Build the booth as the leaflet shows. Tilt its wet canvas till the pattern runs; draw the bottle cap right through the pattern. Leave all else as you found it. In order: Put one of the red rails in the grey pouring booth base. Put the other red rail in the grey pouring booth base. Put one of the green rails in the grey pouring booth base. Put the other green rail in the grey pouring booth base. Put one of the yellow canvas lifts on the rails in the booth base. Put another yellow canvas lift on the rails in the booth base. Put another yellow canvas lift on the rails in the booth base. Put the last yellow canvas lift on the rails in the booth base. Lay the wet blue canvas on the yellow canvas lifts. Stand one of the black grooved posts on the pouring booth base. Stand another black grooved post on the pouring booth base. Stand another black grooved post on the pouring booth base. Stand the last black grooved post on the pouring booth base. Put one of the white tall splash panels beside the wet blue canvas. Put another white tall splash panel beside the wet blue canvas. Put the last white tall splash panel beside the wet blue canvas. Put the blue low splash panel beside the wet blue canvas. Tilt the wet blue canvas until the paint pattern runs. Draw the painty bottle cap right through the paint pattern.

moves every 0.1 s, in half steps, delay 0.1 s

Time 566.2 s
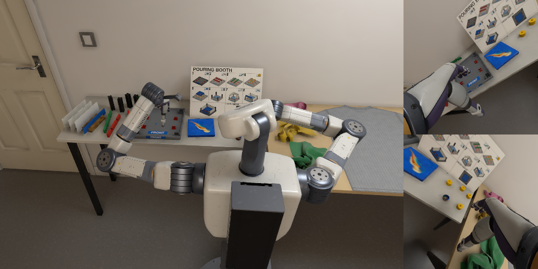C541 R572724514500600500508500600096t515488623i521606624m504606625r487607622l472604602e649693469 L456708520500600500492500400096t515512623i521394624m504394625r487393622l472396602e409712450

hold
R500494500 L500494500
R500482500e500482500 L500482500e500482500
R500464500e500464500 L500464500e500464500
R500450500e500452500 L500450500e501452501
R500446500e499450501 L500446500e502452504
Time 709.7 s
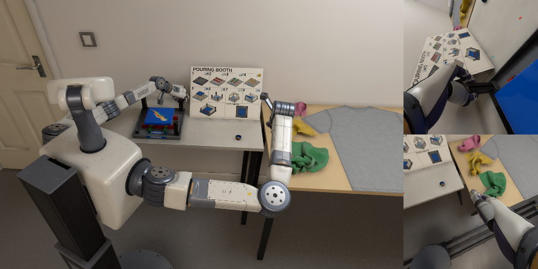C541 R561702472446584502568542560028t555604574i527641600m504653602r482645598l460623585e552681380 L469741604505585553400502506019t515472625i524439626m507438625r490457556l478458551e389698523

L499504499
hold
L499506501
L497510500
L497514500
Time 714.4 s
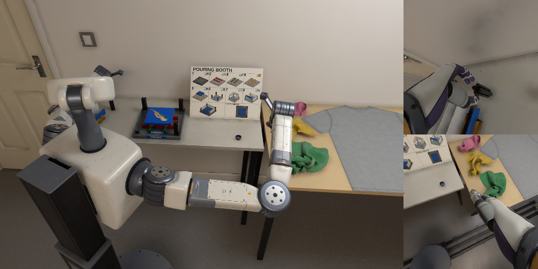C541 R560702472446584502568542560028t555604574i526641601m504653602r482645598l460623585e552681380 L358738617499600500545500411039t515480625i524427626m506426625r490460566l478461559e338700518

Lt500494500i500506500m500505500
Lt500494500i500506500m500505500
Lt500494500i500506500m500505500
L500500500t500494500i500506500m500505500
Lt500499499i500501500m500503500
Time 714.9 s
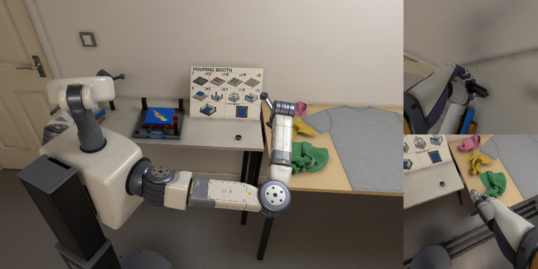C541 R561702472446584502568542560028t555604574i526641601m504653602r482645598l460623585e552681380 L359744618499600500546500411022t515472625i524435626m506434625r490460566l478461559e339702518

Lt501491497i499504498m500503498
Lt502484495i499506498m500505498r500500497l501499498
Lt502479494i498509497m499507497
Lr500500497l501499497
Lt502482494r500500497
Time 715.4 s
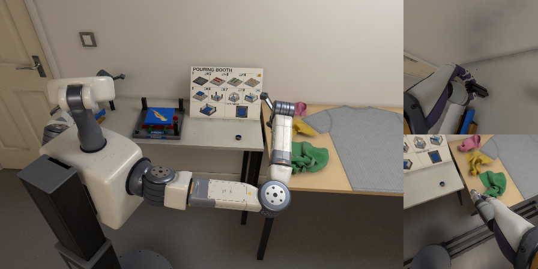C541 R561702472446584502568542560028t555604574i526641601m504653602r482645598l460623585e552681380 L359744618499600500546500411019t515470624i524436626m507435625r490460564l479461558e339702518

Li499510497m500508497r500500497l500500498
Lr500500497l500500498
hold
Lr500499497l500499498
L503496497
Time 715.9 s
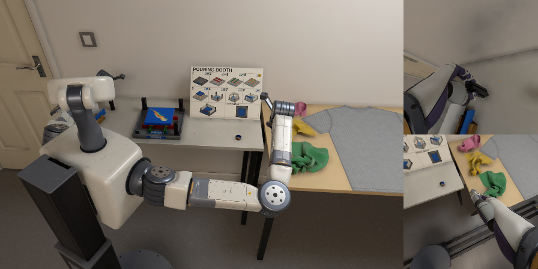C541 R561702472446584502568542560028t555604574i526641600m504653602r482645598l460623585e552681380 L359744618499600500546500411019t515469624i524436626m506435625r490460560l479460555e339702518

L514476483500504500500
L529458464500510500500r500499498l500499498e464492486
L547462438503514500500e450496478
L564480417503518500500e447502472
L569492409500520500500r499499499l500500499
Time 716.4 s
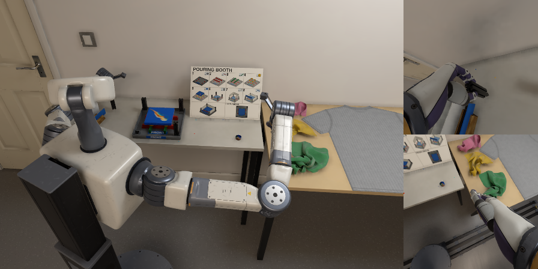C541 R561702472446584502568542560028t555604574i526641600m504653602r482645598l460623585e552681380 L365738611499600501540502408019t515469624i524436626m506435625r490458557l478458552e332701516

L571494410500520500500
L571492410500520500500
L572492408500520500500
L570492407500520500500
L570492407500522500500
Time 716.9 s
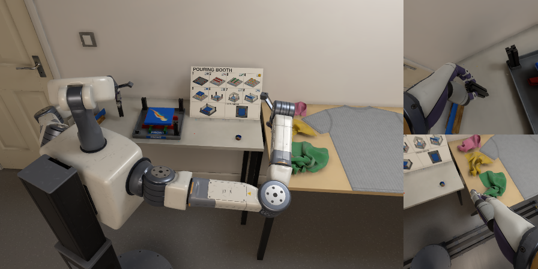C541 R561702472446584502568542560028t555604574i526641600m504653602r482645598l460623585e552681380 L382736587499600503524504403019t515469624i524436626m506435625r490458556l478458551e324702510

L571492410500522500500e499502499
L573492410500520500500
L572492408500520500500
L568494413500520500500
L553510432500516500500
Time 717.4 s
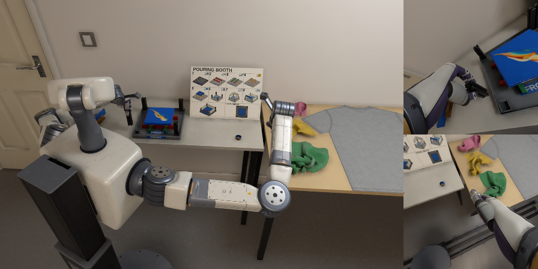C541 R561702472446584502568542560028t555604574i526641600m504653602r482645598l460623585e552681380 L400733563499600505505505400019t515469624i524436626m506435625r490458556l478458551e324704510

L535524454500510500500
L518522478
L505508494
hold
hold
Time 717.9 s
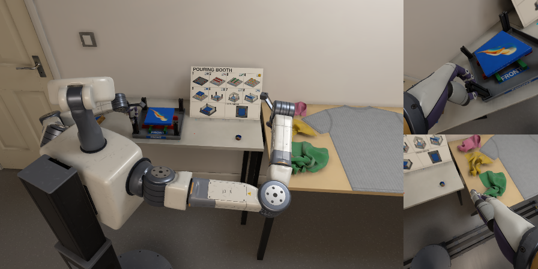C541 R561702472446584502568542560028t555604574i526641600m504653602r482645598l460623585e552681380 L408737552500600506497506400019t515469624i524436626m506435625r490458556l478458551e327708510

L500500500
L501504501
L501508501
L501510501
L500510500
L500510500
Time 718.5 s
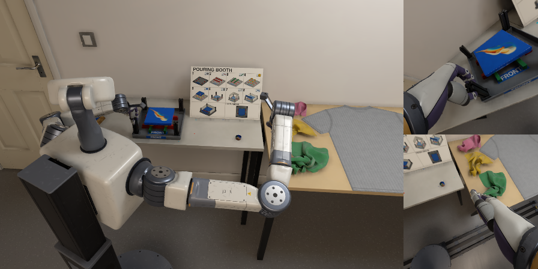C541 R561702472446584502568542560029t555604574i526641600m504653602r482645598l460623585e552681380 L409738553500600505497505400019t515469624i524436626m506435625r490458556l478458551e327709510

L500510500
L500510500
L500510500
L500510500
L500510500t502483495m500509496r500499500
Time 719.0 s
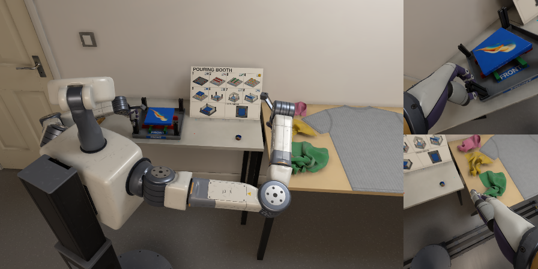C541 R561702472446584502568542560029t555604574i526641600m504653602r482645598l460623585e552681380 L409741553500600505497505400019t515469624i524436626m506435625r490458556l478458551e327709509

L500510500
L500508500
hold
hold
Lt501491498i499505499m499504499
L500500500t500501500i500500501m500501500
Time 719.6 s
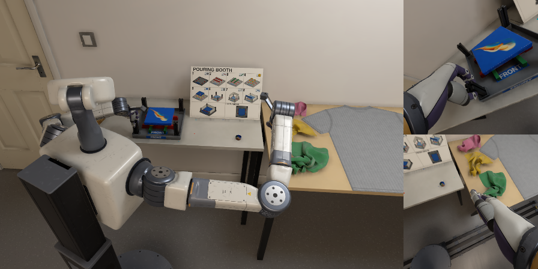C541 R561702472446584502568542560029t555604574i526641600m504653602r482645598l460623585e552681380 L409742553500600506497506400019t515470624i524436625m507436625r490457556l478458551e327710509

Lt500502500i500498500m500498500
Ri500500499 L500494500t500504500i500496500m501496500
L497466500500498500500t500507500i500493499m500493500r500501502l500501501
Ri500500499 L489438503501496499500r500500504l501503503e498472511
Ri501504495 L462430514501486499500t501503500i500497500m499498500r500501504l501502505
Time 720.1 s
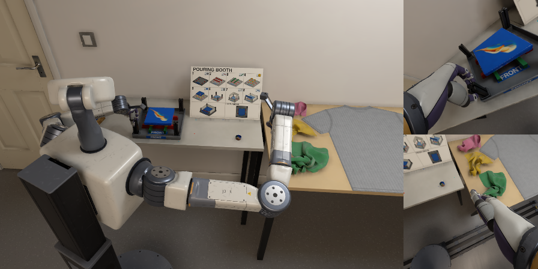C541 R561702472446584502568542560028t555604574i526639602m504653602r482645598l460623585e552681380 L408738553500600505498505400031t514476625i524431626m507430625r490458557l478459551e327709509

L434442523500476500500r500502506l501501503
L413466531500468500500r500502505l500500502
L404486536501464501500r500501504l500500502
L399498537500460503500
Ri500503496 L401500536501462501500r500500502l501500502
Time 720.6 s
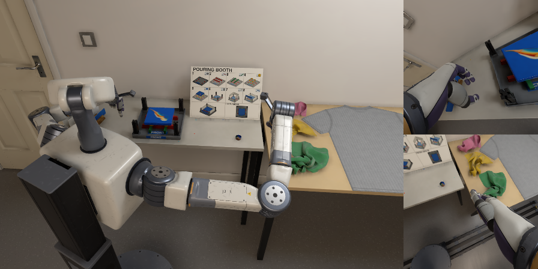C541 R560702472446584502568542560028t555604574i527640601m504653602r482645598l460623585e552681380 L389728560498600506523506403034t515477625i524429626m506429625r490460564l478461556e319701507

L401502536501462501500l501500502
L401500536501462501500e464466477
L402500537501462501500l500500502
L402500537501462501500
L401502536501462501500
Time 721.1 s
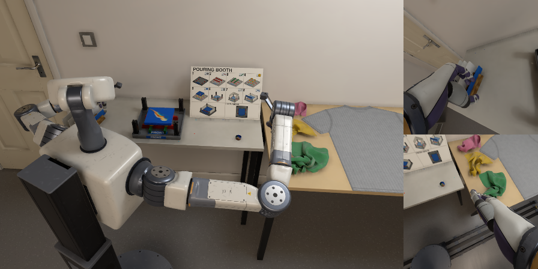C541 R561702472446584502568542560028t555604574i526641601m504653602r482645598l460623585e552681380 L363728570496600506555507417034t515477625i524429626m506429625r490460566l479461559e309693501

L401500536501462501500
L401500536501462501500
L401500536501462501500
L402500537501462501500
L402500537501462501500
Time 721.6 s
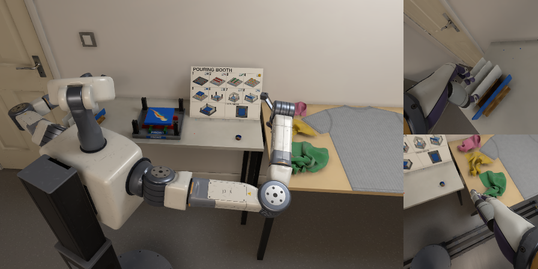C541 R561702472446584502568542560028t555604574i526641601m504653602r482645598l460623585e552681380 L337728580493600505580508440034t515477625i524429626m506429625r490460566l478461560e306690499

L401502536501462501500
L405508534501464501500
L429528526501474501500
L457546517501484501500
L482538508500492503500
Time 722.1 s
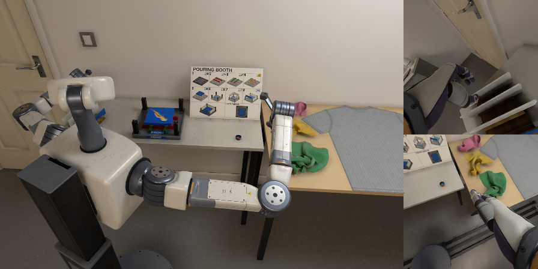C541 R561702472446584502568542560028t555604574i526641601m504653602r482645598l460623585e552681380 L314732588492600503594508466033t515477625i524429626m506429625r490460566l478461560e309692501

hold
hold
L501500499
hold
L501512501t500494500i500506500m500505500
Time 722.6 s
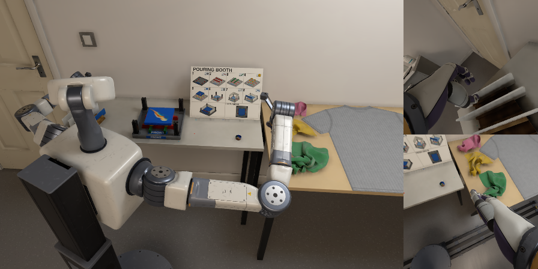C541 R561702472446584502568542560028t555604574i526641601m504653602r482645598l460623585e552681380 L313735589491600503594510468033t515477625i524429626m506429625r490460566l478461560e310694501

L502532504
L502546504t500494500i500506500m500505500
L500546503t500495500i500507500m500505500e501506499
L500532500t500495500i500506500m500505500e500500500
Lt500495500i500507500m500505500e500500500
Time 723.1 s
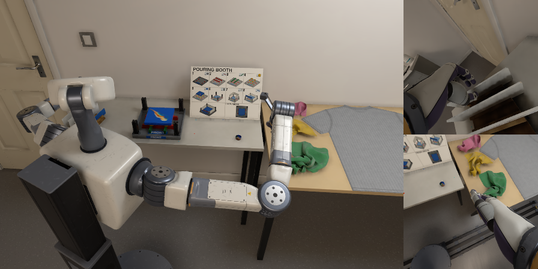C541 R561702472446584502568542560028t555604574i526641601m504653602r482645598l460623585e552681380 L313743589491600503594510468020t515471625i524436626m506435625r490460566l478461560e311696502

Lt500495500i500507500m500505500
L500500500t500495500i500507500m500505500
Lt499495500i500507499m500505500
Lt499494500m500505500
Lt500499500i500502500m500505500
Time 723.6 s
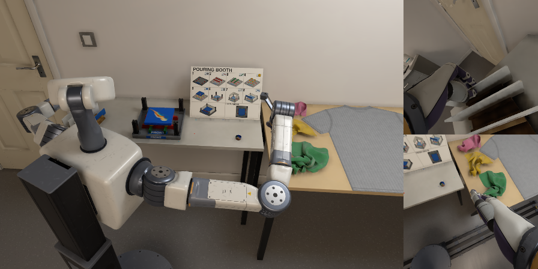C541 R561702472446584502568542560028t555604574i526641600m504653602r482645598l460623585e552681380 L313745589491600503594510468003t515463625i524447626m506444625r490460566l478461560e311696502

Lt500497499i499502499m500503500
Lt501491497i498506498m500502498r500500499l501500499
Lt501483494i498508497m500504497r500500497l501500497
Lt502479492i497510496m499506496
Lt502481493r500500497l501500497
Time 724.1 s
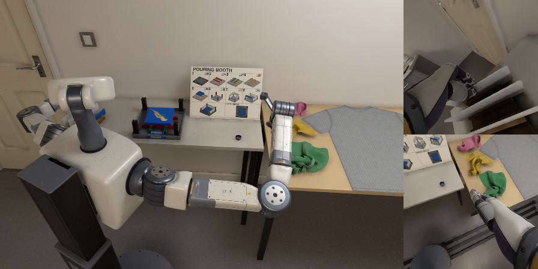C541 R561702472446584502568542560028t555604574i526641600m504653602r482645598l460623585e552681380 L313745589491600503594510468000t515461625i525448626m506447625r490460564l479461558e311696502

Li497511495r500500497l501500497
hold
Lr500500497l500500498
Lm500506497r500500497l500500498
hold
L500492500
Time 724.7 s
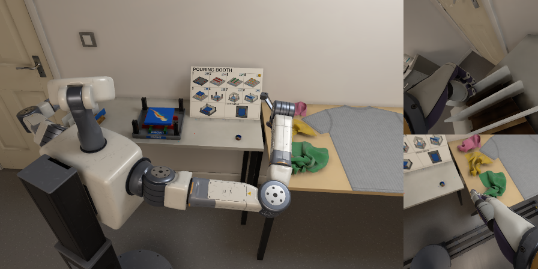C541 R561702472446584502568542560028t555604574i526641600m504653602r482645598l460623585e552681380 L313745589491600503594510468000t515461625i525448626m505447625r490460560l479461554e311696502

L500462500r500499498l500499499
L503426500501502499500
L516404498501510499500
L537404496500520500500
L565428495499534501500t502482493r499499499l500499499
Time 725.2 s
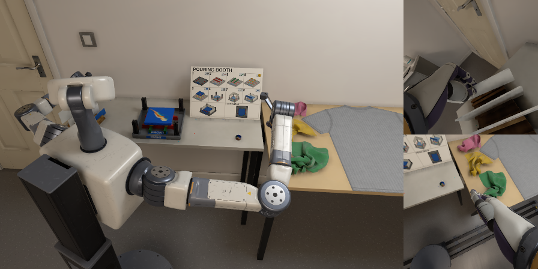C541 R561702472446584502568542560028t555604574i526641600m504653602r482645598l460623585e552681380 L314735589492600504594509467000t515461625i525448625m506446625r490459557l479460552e309693501

L588456494500546500500
L597480493500552500500
L599492491500554500500r500498499l500499499
L597496493500554500500
L599496494500554500500
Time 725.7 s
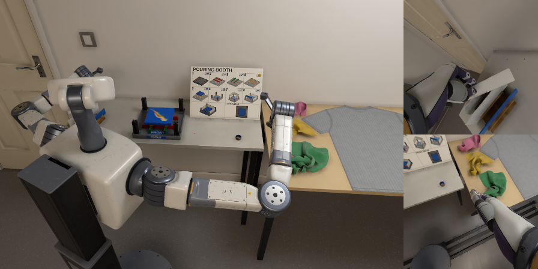C541 R561702472446584502568542560028t555604574i526641600m504653602r482645598l460623585e552681380 L336721587493599507573510432000t515461625i525449625m506446625r490458556l478459551e308690501

L599496494499554499500
L599496494499554499500e509502508
L599494494501554499500
L597494493501552499500
L597496493500552500500
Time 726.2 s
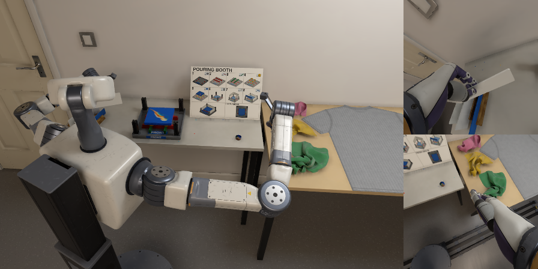C541 R561702472446584502568542560029t555604574i526641600m504653602r482645598l460623585e552681380 L362720585497600509532510406000t515461624i525449625m506446625r490457556l478458550e310691502

L599496494500554500500
L599494494500554500500
L597494493499554499500
L597494493500554497500
L596496494501552499500
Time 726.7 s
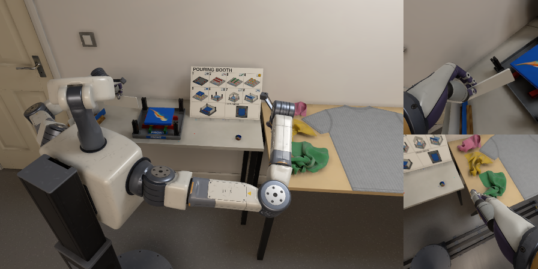C541 R561702472446584502568542560029t555604574i526641600m504653602r482645598l460623585e552681380 L388719583501600509484509402000t515461624i525449625m506446625r490457556l478458550e318696508

L599496494500554500500
L599494494500554500500
L599494494501554499500e556508531
L597496495501552499500e560504532
L597494495500552500500
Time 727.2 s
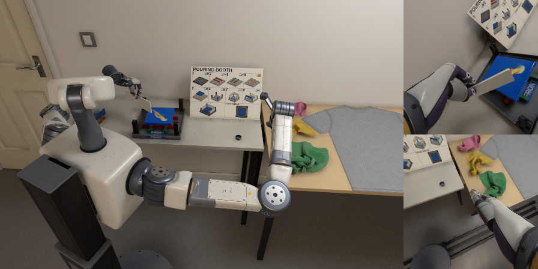C541 R561702472446584502568542560029t555604574i526641600m504653602r482645598l460623585e552681380 L414718581506600508440510421000t515461624i525449625m506446625r490457556l478458550e331700515

Ri500500499 L599494494500554500500
L599494494500554500500
Ri500500499 L599496494501554499500
Ri501504495 L599496494501552499500
L599496494500554500500
